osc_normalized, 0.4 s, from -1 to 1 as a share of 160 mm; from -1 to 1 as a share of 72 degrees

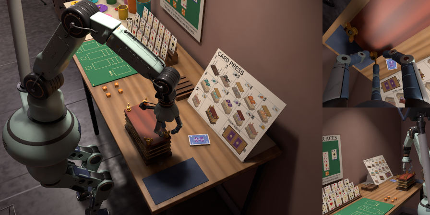R 331 -379 148, 0 0 -100, 92 39 0, 36, tips 0 -27 147, 22 13 146, -23 13 147. Base. Camera -50 -1091 1079, 32 63 -71, 89 -45 0

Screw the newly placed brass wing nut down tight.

[-0.019, -0.041, -0.013, 0.000, 0.000, 0.000, 0.48, 0.000, 0.004, 0.000, 0.000, 0.000, 0.000, 0.000, 0.000, 0.000, 0.000, 0.000, 0.000]
